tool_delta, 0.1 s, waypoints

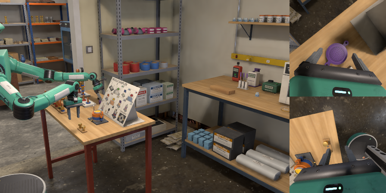R -466 661 1646, -2 100 0, -81 -1 -59, 48. L -369 733 2276, 41 91 -10, -23 0 -97, 100. Base. Camera 788, 0 30 95, 100 0 0

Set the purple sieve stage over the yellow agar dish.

R501500500501501499500 L496499520500500499499 B500500500
